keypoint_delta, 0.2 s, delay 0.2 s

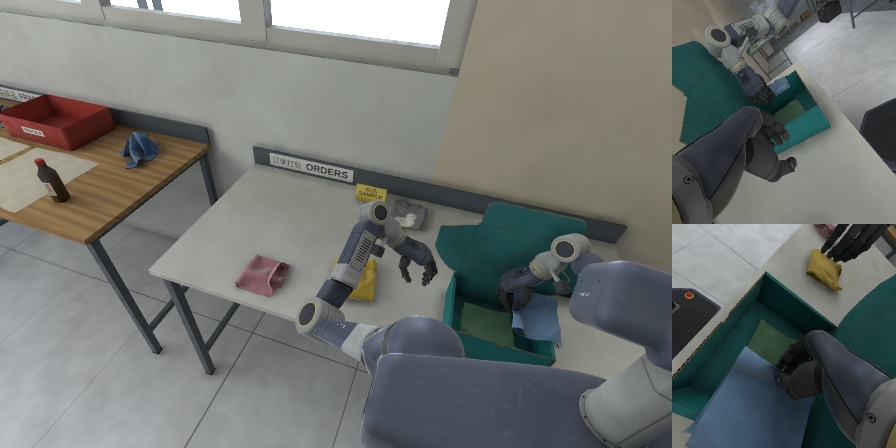R 535 804 577, 24 96 -16, -91 28 31, 1, tips 16 40 122, 21 55 125, 4 55 124, -13 52 122, -28 54 110. L 256 753 626, 16 98 -11, -95 18 26, 28, tips 15 -26 124, 21 -68 126, 4 -69 125, -12 -69 121, -27 -71 109. Base. Camera 923, 2 66 75, 100 -4 0

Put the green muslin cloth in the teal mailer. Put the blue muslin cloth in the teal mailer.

R471523509500500502509498499t500503499i500497499m500499500r500500500l500500500 L500500500496501501505499499t500500500i500501499m500500500r500500501l500500500 B500500500
